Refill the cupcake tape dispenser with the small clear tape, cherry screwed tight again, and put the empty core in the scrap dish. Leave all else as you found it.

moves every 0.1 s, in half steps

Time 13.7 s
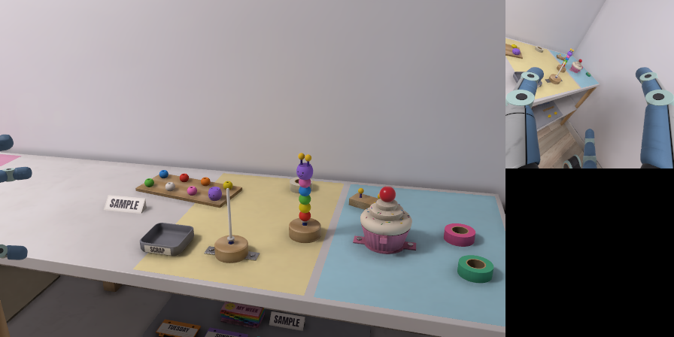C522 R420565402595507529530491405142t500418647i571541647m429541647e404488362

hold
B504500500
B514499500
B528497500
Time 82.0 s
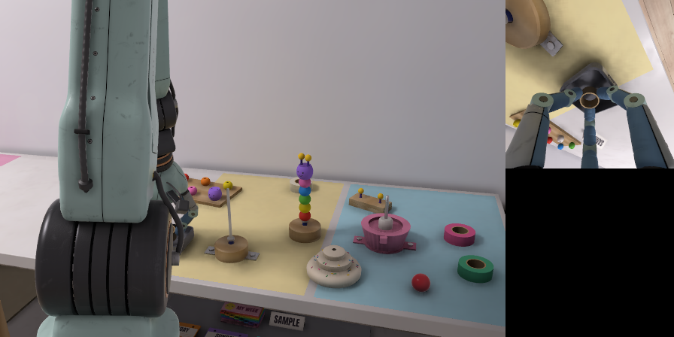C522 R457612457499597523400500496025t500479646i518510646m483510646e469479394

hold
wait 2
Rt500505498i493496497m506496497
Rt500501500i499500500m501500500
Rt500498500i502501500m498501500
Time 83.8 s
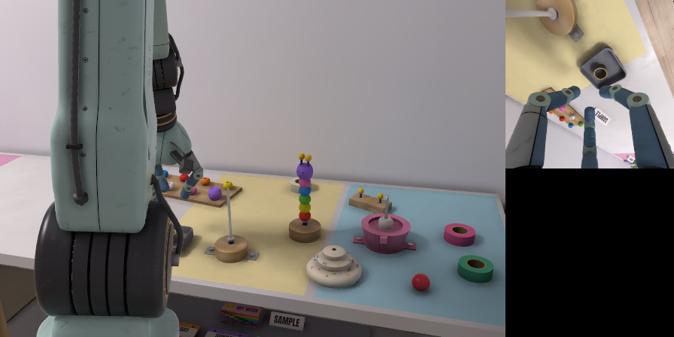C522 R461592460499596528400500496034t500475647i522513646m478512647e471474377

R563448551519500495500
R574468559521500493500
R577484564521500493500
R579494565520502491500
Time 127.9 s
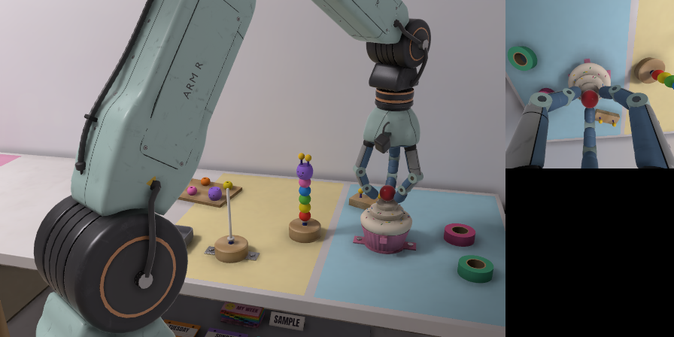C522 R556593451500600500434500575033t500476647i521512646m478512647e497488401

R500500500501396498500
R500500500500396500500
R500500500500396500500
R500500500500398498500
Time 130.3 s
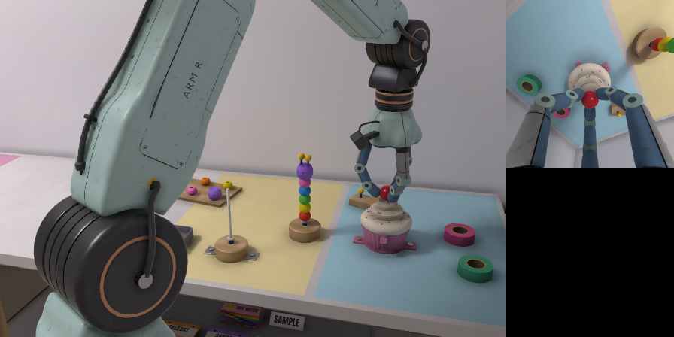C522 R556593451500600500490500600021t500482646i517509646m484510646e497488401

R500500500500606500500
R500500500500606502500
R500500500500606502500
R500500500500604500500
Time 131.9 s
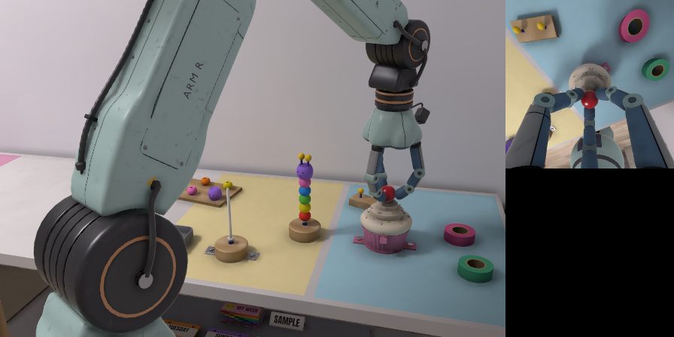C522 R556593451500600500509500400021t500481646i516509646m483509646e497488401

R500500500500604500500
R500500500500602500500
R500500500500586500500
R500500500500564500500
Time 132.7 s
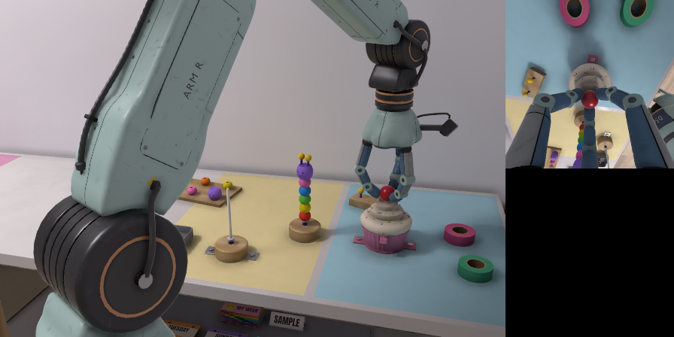C522 R556593451500600500436500423021t500481646i516509646m483509646e497489401

R500500500500496500500t500507497i492496496m508494496
R500500500500490500500t500501500i499500500m501500500
R500500500500472500500t500498500i502501500m498501500
R500500500500450500500t500496500i503501500m497502500
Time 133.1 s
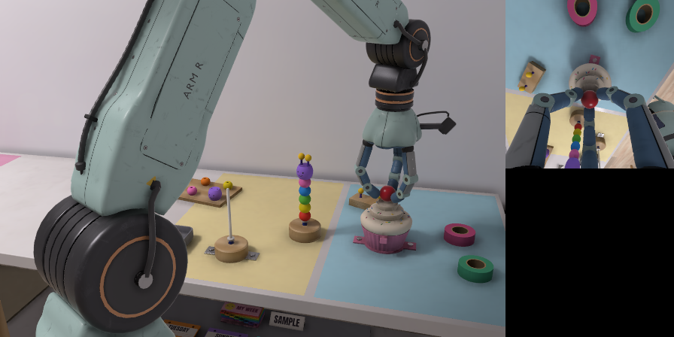C522 R556593451500600500449500414025t500479646i517511646m481510646e497489401

R500500500500426500500
R500500500500406500500
R500500500500398500500i501501500
R500500500500396500500t500499500i501501500
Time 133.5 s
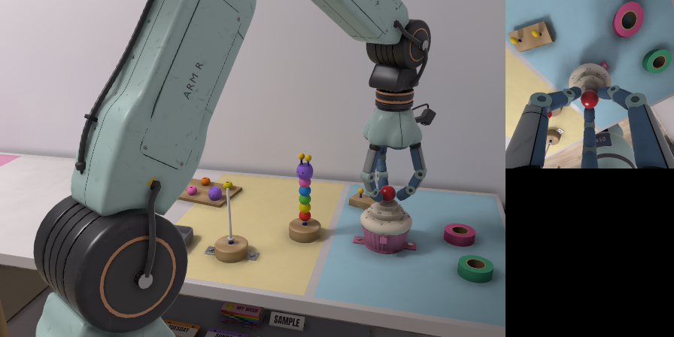C522 R556593451500600500515500401030t500477646i519511646m480511646e497489401

R500500500500396500500i502501500m499501500
R500500500500396498500
R500500500500398498500t500499500
R500500500500396500500
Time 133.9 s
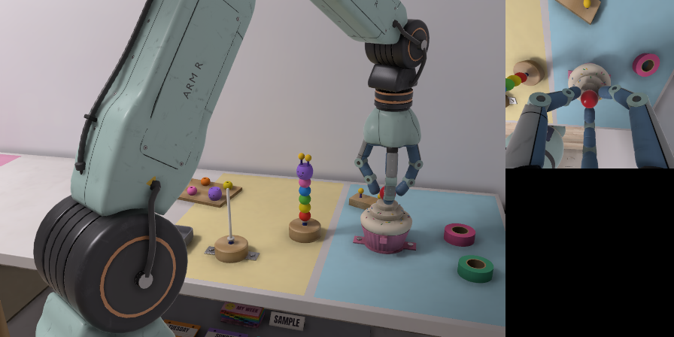C522 R556593451500600499581499441032t500476646i521512646m479512646e497488401

R500500500500396500500
R500500500500396500500
R500500500500396500500
R500500500500396500500
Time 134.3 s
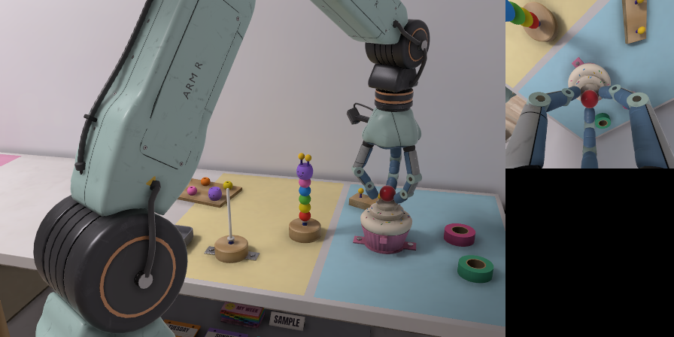C522 R556593451500600500599500515033t500475646i521512646m479512646e497488401

R500500500500396500500
R500500500500396500500
R500500500500396500500
R500500500500396498500
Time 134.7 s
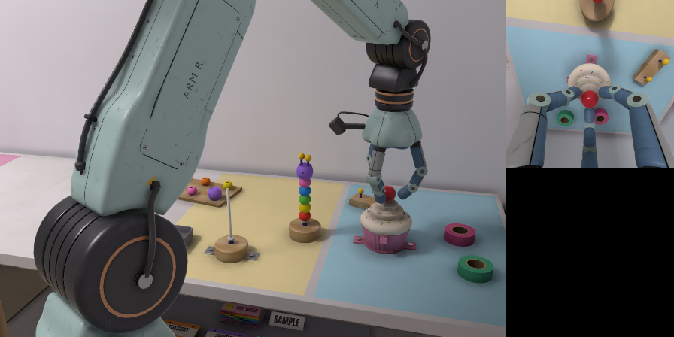C522 R556593451500600500560500580033t500475646i521512646m479512646e497488401

R500500500500398498500
R500500500500396500500
R500500500500396500500
R500500500500396498500
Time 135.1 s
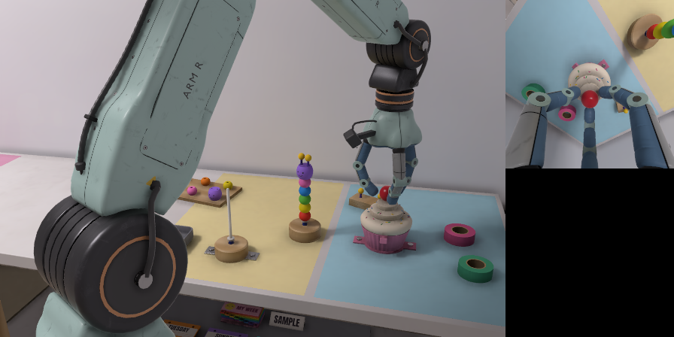C522 R556593451500600500487500599033t500475646i521512646m479512646e497488401

R500500500500396498500
R500500500500396500500
R500500500500396500500
R500500500500396498500
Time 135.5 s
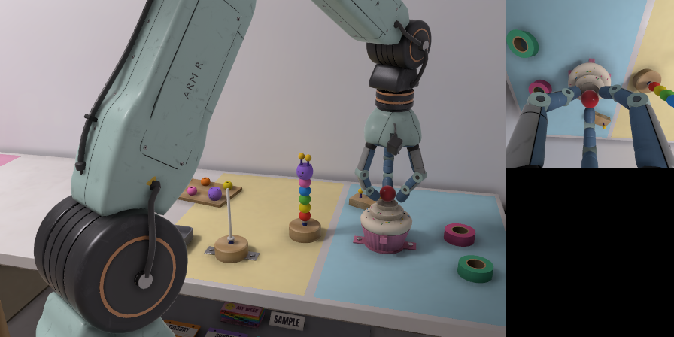C522 R556593451500600500421499561033t500475646i521512646m479512646e497488401

R500500500500396498500
R500500500500396498500
R500500500500396500500
R500500500500400500500
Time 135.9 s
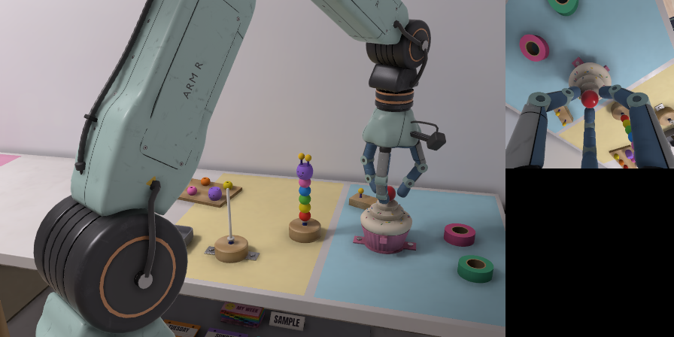C522 R556593451500600500401500488033t500475646i521512646m479512646e497488401

R500500500500416498500
R500500500500438498500
R500500500500466500500
hold
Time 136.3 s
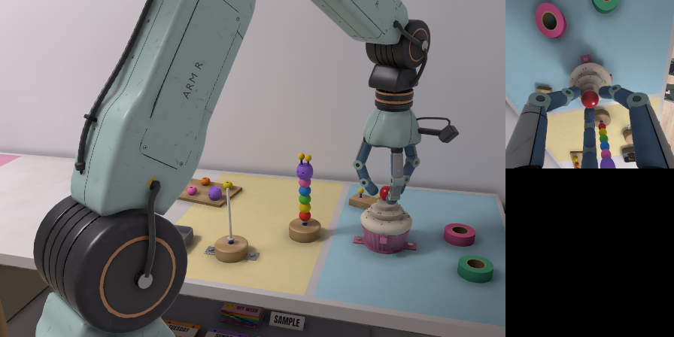C522 R556593451500600500413500452033t500475646i521512646m479512646e497488401

hold
R500500500500502500500t500504500i497498500m504498500
R500500500500506500500
R500500500500522500500t500504500i497498500
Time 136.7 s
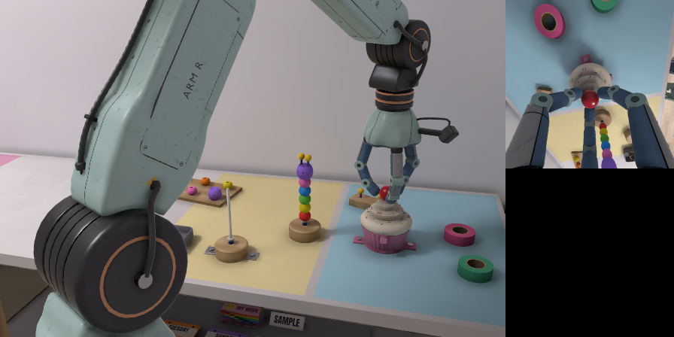C522 R556593451500600500411500455027t500479646i519511646m482510646e497488401

R500500500500542500500t500504500i497498500m504498500
R500500500500570500500t500504500i496498500m504498500
R500500500500594500500t500501500i499500500m501499500
R500500498500602502500t500505497i493497496m507495496
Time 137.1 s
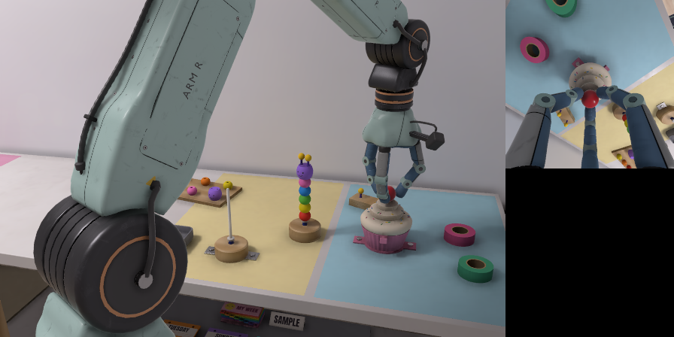C522 R556593451500600500401500511025t500480647i518510647m483511647e497488401

R500502500500604502500t500511494i486493492m513491492
R500502500500604500500t500514493i483491491m517489490
R500500500500606500500
R500500500500606502500i484492492
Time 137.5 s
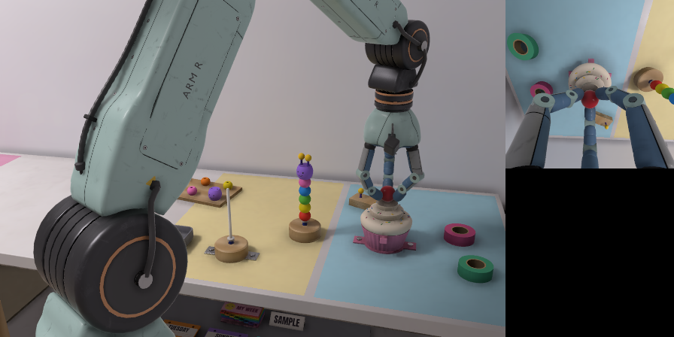C522 R556593451500600500437500578021t500481646i517509645m484510646e497488401

R500500500500604502500
R500500500500604500500
R500500500500606500500
R500500500500604502500
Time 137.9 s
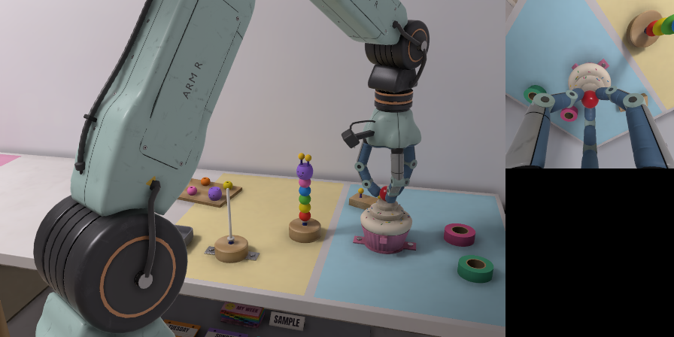C522 R556593451500600500511500599021t500481646i517509645m484510646e497488401

R500500500500604502500
R500500500500604500500
R500500500500604500500
R500500500500604502500
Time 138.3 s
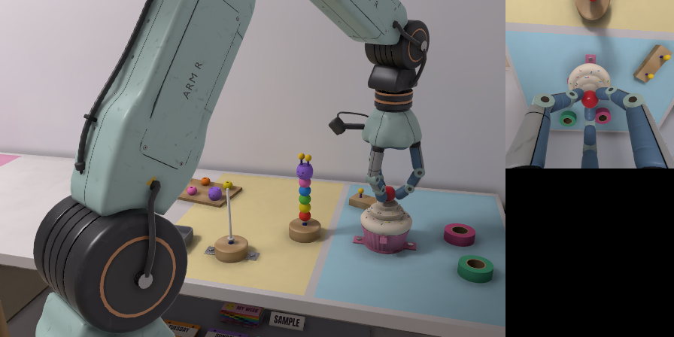C522 R556593451500600500578500563021t500481646i517509645m484510646e497488401

R500500500500604502500
R500500500500606500500
R500500500500606500500
R500500500500604500500
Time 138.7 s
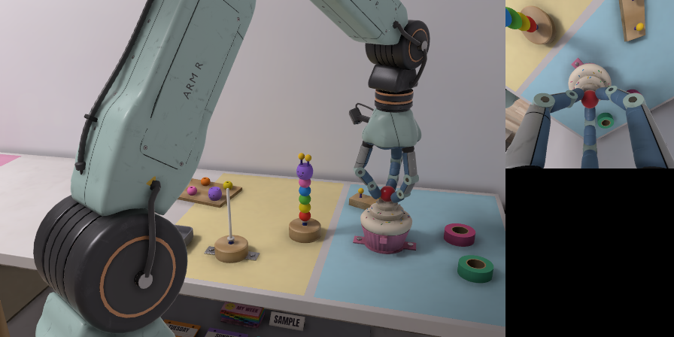C522 R556593451500600500599500489021t500481646i517509645m484510646e497489401

R500500500500604500500
R500500500500606500500
R500500500502606500500
R500500500502604500500
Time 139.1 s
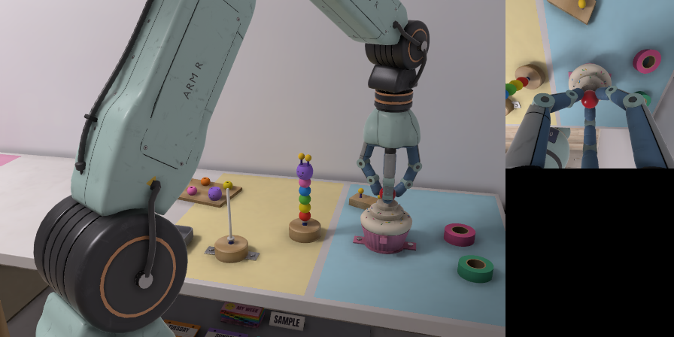C522 R556593451500600500562500422021t500481646i517509646m484510646e497488401

R500500500500604502500
R500500500500604502500
R500500500500604500500
R500500500500604500500
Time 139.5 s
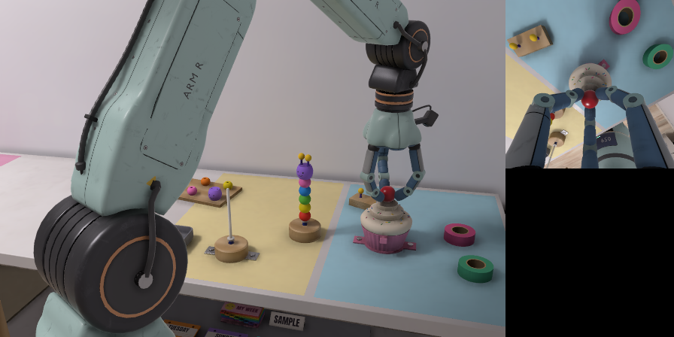C522 R556593451500600500490500401021t500481646i517509646m484510646e497489401

R500500500500602500500
R500500500500586500500m515489491
R500500500500562500500
R500500500500534500500
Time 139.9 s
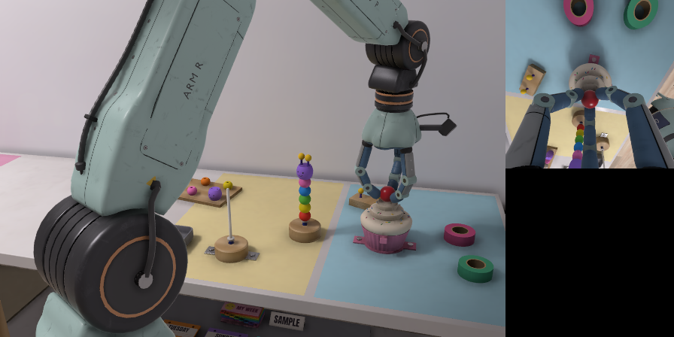C522 R556593451500600500438500422021t500481646i517509645m484509646e497488401

hold
hold
R500500500500496500500t500509496i488494494m512492493
R500500500500490500500t500503499i496498498m504497498
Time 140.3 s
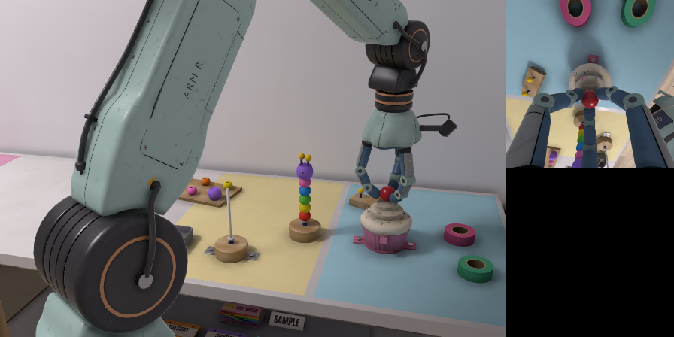C522 R556593451500600500438500421022t500481646i517509646m484509646e497488401

R500500500500472500500t500499500i501500500m499501500
R500500500500450500500t500497500i503501500m498502500
R500500500500424500500m498502500
R500500500500404500500
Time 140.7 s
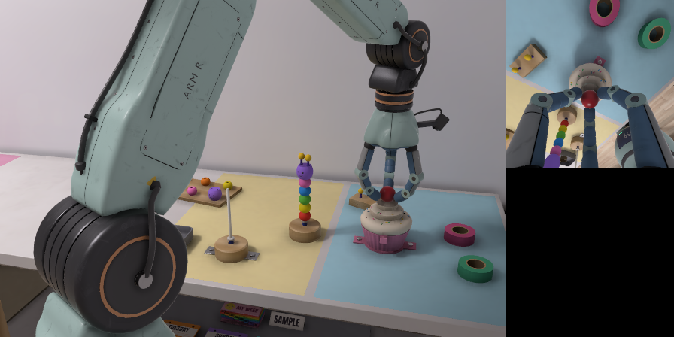C522 R556593451500600500478500402028t500478646i519510646m481511646e497489401

R500500500500396500500
R500500500500392498500t500499500i501501500m499501500
R500500500500394498500t500498500m499501500
R500500500500394500500i501501501
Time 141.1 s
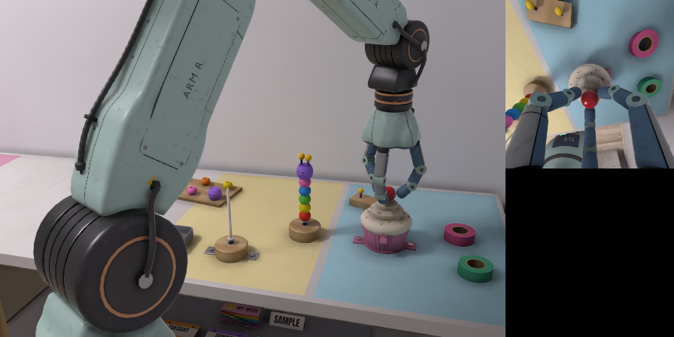C522 R556593451500600500555500416030t500477646i520511646m480512646e497488401

R500500500500394500500i501501501m499500501
R500500500500394500500
R500500500500394500500m499500500
R500500500500394500500t500499501
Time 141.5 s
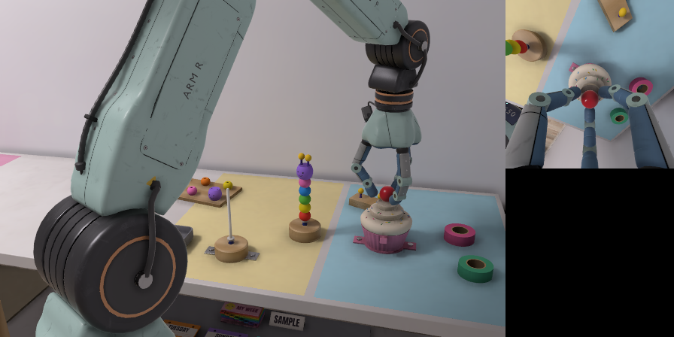C522 R556593451500600500598500480032t500476646i521512647m479512647e497489401

R500500500500394498500
R500500500500392498500
R500500500500394500500
R500500500500392500500
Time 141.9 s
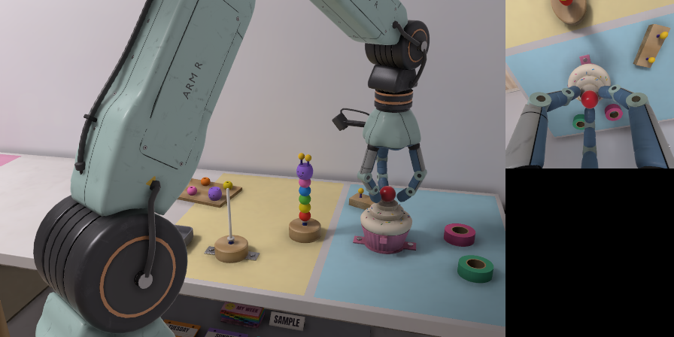C522 R556593451500600500582500557033t500475647i521512647m479512646e497488401

R500500500500394500500
R500500500500394498500
R502500500500394498500
R500500500500394500500
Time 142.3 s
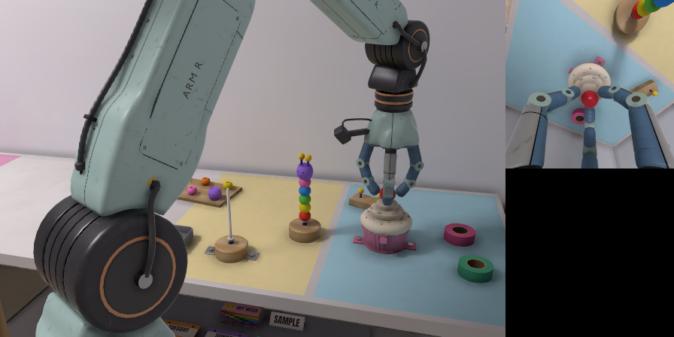C522 R556593451500600500517500599033t500475647i521512647m479512646e497488401

R500500500500394500500
R500500500500394498500
R500500500500394498500
R500500500500392498500
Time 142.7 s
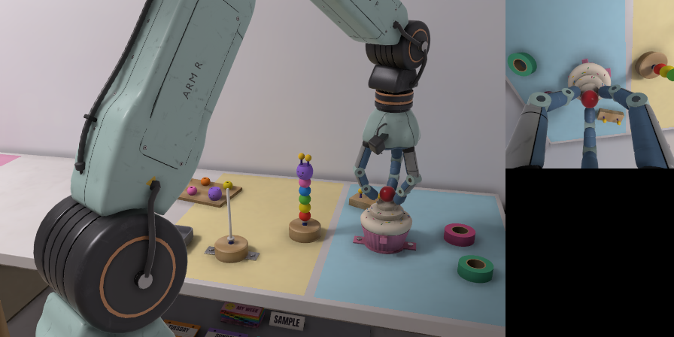C522 R556593451500600501441500581033t500475647i521512647m479512646e497488401

R500500500500394498500
R500500500498392500500
R500500500498394500500
R500500500500398500500
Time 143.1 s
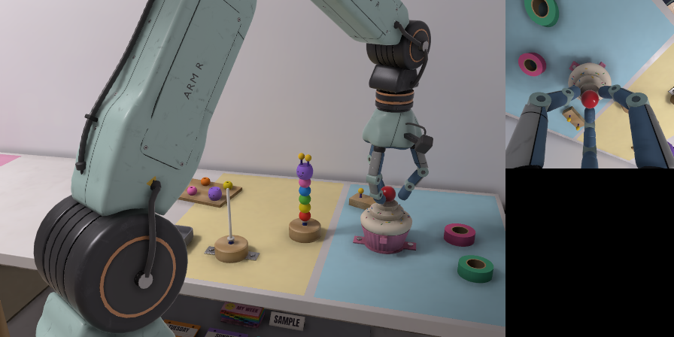C522 R556593451500600500401500515033t500475647i521512647m479512646e497489401

R500500500501414498500
R500500500500436498500
R500500500500466500500
R500500500
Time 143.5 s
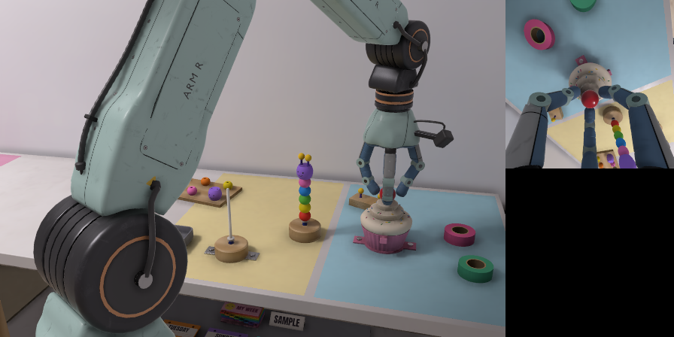C522 R556593451500600500403500476033t500475647i521512647m479512646e497489401

R500500498500498500500
hold
hold
R500500502500504500500t500506500i496498500m504498500
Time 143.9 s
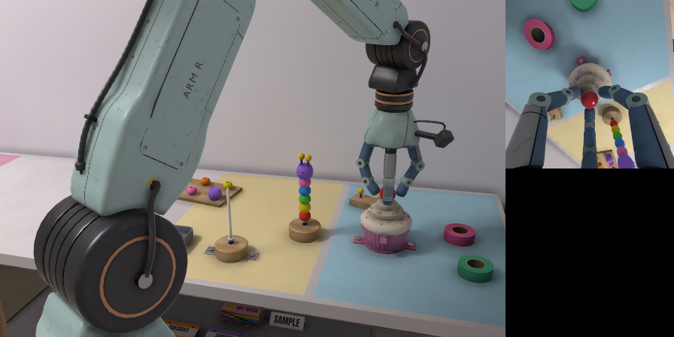C522 R556593451500600500403500475033t500475647i521512647m479512646e497488401

R500500500500508500500
R500500500500522500500t500506500i495498500m504498500
R500500500500542500500t500501499i495498500m504498500
R500500500500568500500t500506497i494497497m506496497
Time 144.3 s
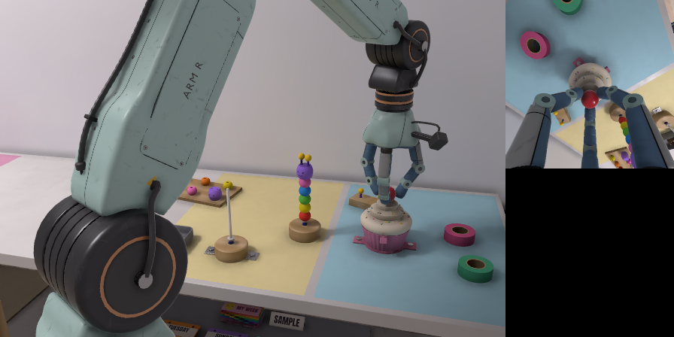C522 R556593451500600500400500499025t500480647i518510647m483511647e497488401

R500500500500590502500t500516492i482490489m517489490
R500500500500602502500t500524487i472485480m527483481
R500500500500604500500t500526486i470484479m529482479
R500500500500604500500t500524486m528482479
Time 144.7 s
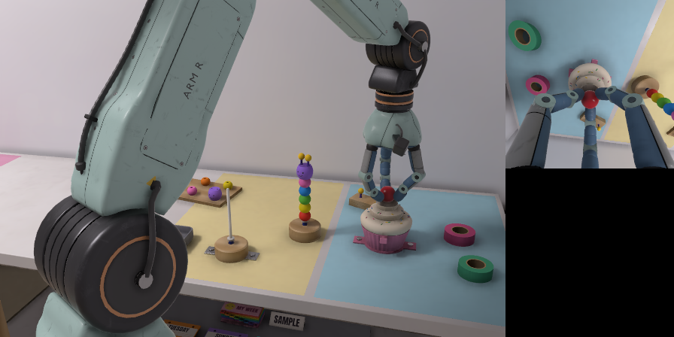C522 R556594451500600500426500567020t500482646i516509646m485510646e497488401

R500500500500604500500
R500500500500604502500
R500498500500602502500
R500500500500604500500
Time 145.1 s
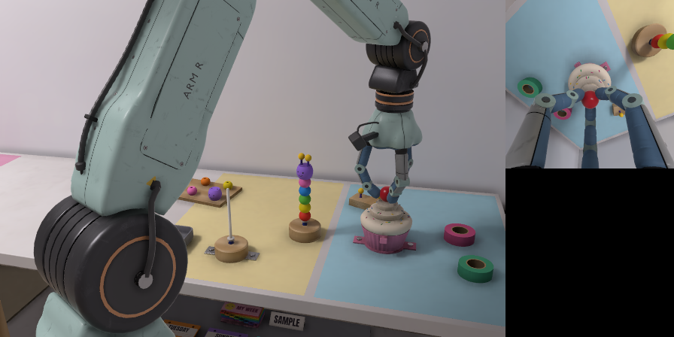C522 R556594450500600500494500600020t500482646i516509646m485510646e497488401

R500500500500604500500
R500498500500604500500
R500500500500604502500
R500500500502602501500
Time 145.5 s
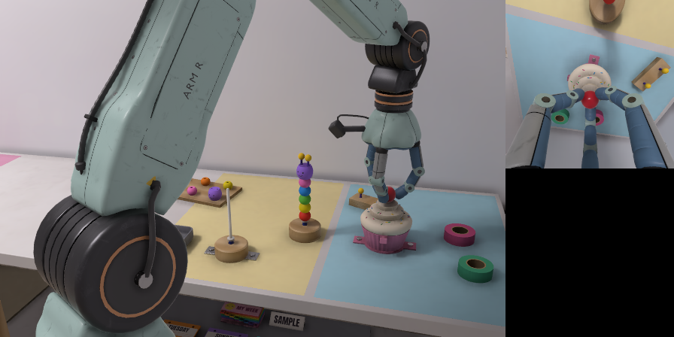C522 R556594451500600500566500575020t500482646i516509646m485510646e497488401

R500498500500604500500t500523487i470485479m527481479
R500498500500604500500
R500500500500600500500
R502500500500578500500
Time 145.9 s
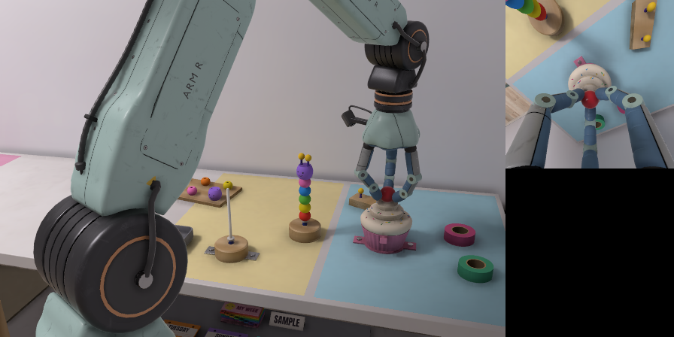C522 R556594451500600500599500511020t500482646i516509646m485510646e497488401

R502498500500554500500
R500498500500544500500
R500500500500542500500
R502500500502542500500
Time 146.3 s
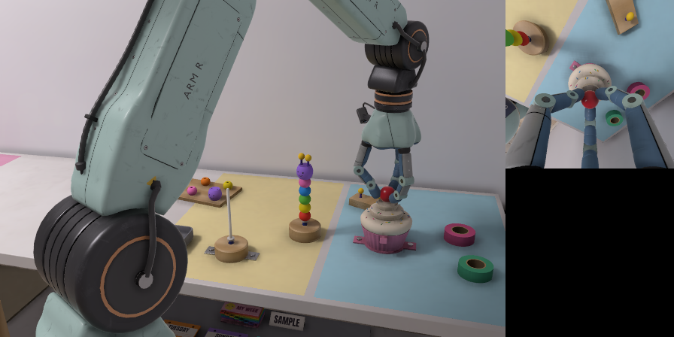C522 R556594451500600499597500477020t500482646i516509646m484510646e497489401

R502498500502542500500
R500498500500540500500
R500500500500540500500
R500500500500542500500m527480479
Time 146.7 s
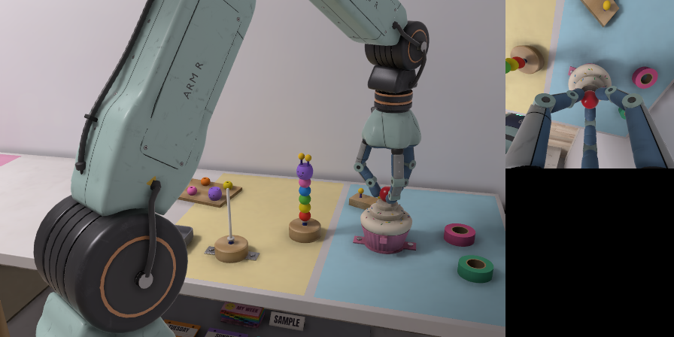C522 R556594451500600500585500448020t500482646i516509646m484510646e497489401

R502498500500542500500t500518491i475489485m521483485
R502498500500540500500t500516492i477490486m518484487
R500500498500540500500i478490487m519485487
R500500498500542500500
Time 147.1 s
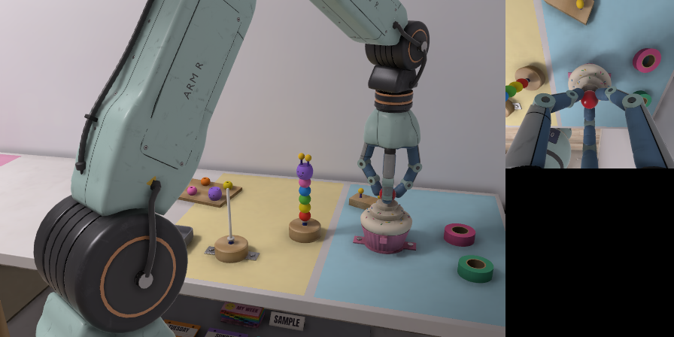C522 R556594451500600500566500424021t500482646i516509646m484509646e497489401

R500500500500542500500
R500500500500542500500t500520490i475488484m522484484
R500500498500542500500t500517492i478490487m519486487
R500500498500540500500
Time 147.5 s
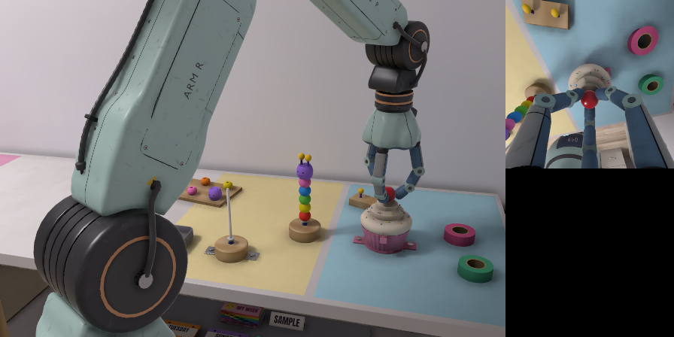C522 R556594451500600500538500408021t500482646i516509646m484509646e497489401

R500500500500540500500
R500500500500542500500t500520490i475489484m522484485
R500500500500540500500t500522489i472487482m524482482
R500500500500530500500t500524487i470486479m527480479
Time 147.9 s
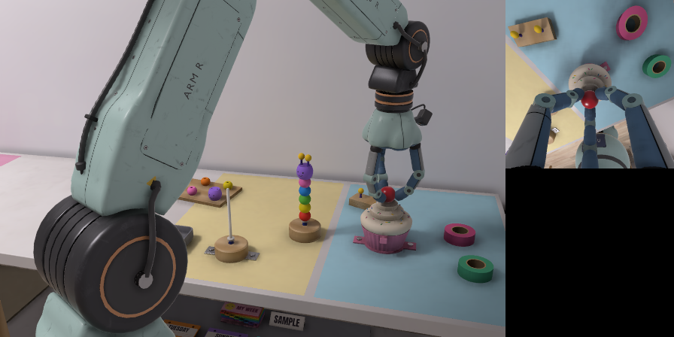C522 R556594451500600500510500401021t500482646i516508646m484510646e497489401

R500498500500520500500
R500498500500516500500
R500500500500514500500m526480479
R500500500500514500500
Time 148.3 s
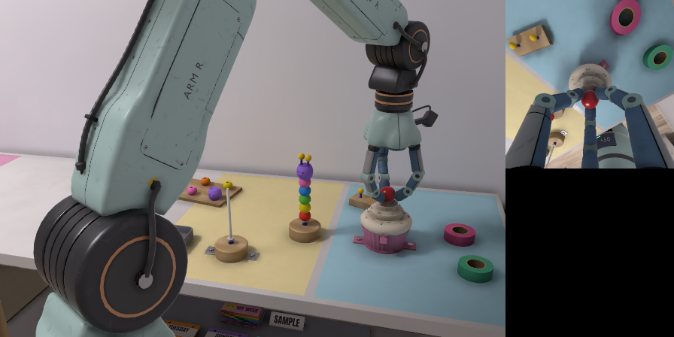C522 R556594451500600500499500400020t500482646i516508646m485510645e497489401

R500500500500514500500
R500500500500514500500
R500498500500514500500i469487479m525479480
R500500500500516500500
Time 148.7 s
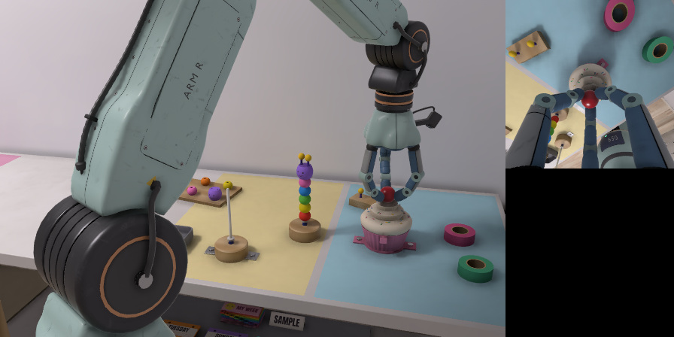C522 R556594451500600500489500401020t500482646i517508646m485510645e497489401

R500500500500516500500
R500500500500496500500
Ri468488478m525478479
hold
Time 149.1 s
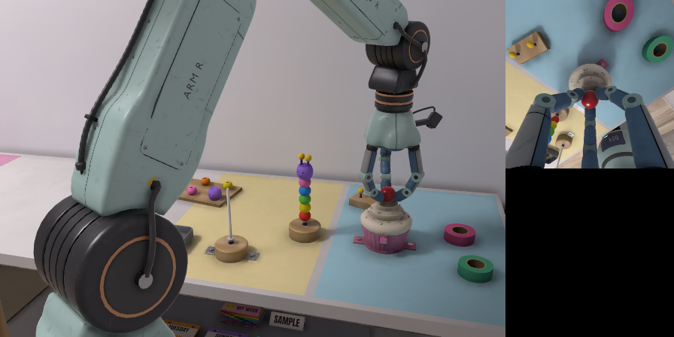C522 R556594451500600500489500401020t500482646i516508646m484510645e497489401

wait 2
Rt500516492i478491487m518486488
Rt500504499i494498498m504496498
Rt500498500i501501500m499501500
Rt500496500i503502500m497501500
R500500500t500493500i505503500m494502500
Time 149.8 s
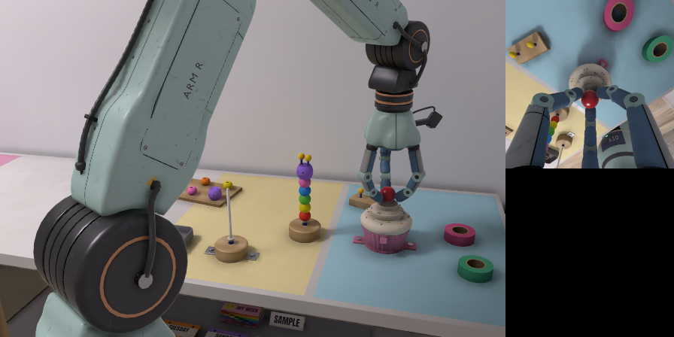C522 R556594451500600500489500401027t500479646i519510646m482512646e497489401

Rt500480500i517511500m482509500
Rt500479500i519512500m481510500
Rt500485500i514509500m486508501
hold
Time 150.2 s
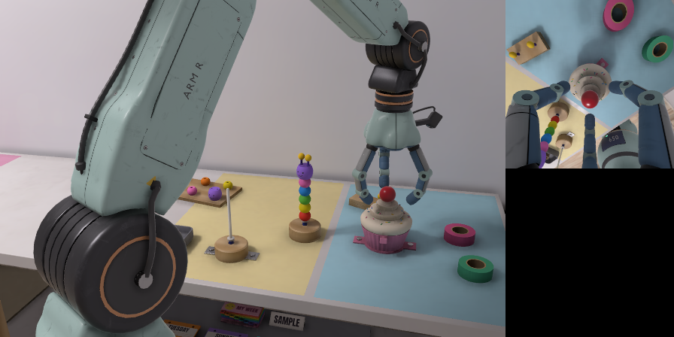C522 R556594451500600500489500401068t500458647i536521646m464521647e497489401

hold
hold
R500498500
R500492500
R498476499503500497500
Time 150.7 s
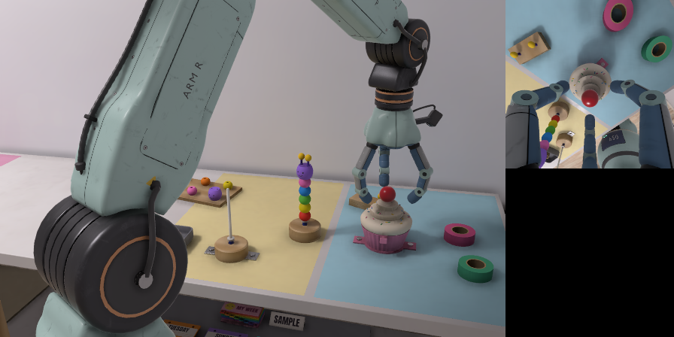C522 R556592451500600500489500401070t500457647i537521646m463521647e497488401

R497460497506500492500
R492448494512500483500
R490448492519500477500
R485450489525500474500
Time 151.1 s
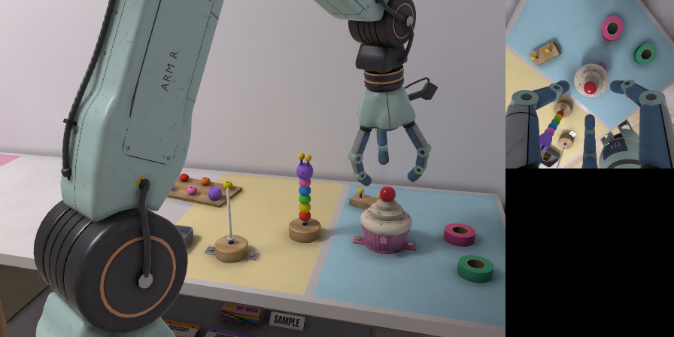C522 R555582450514598512490513401070t500457647i537521646m463521647e488482393

R484458485524500472500
R481462482524500470500
R479464480524500472500
R476464479524500472500
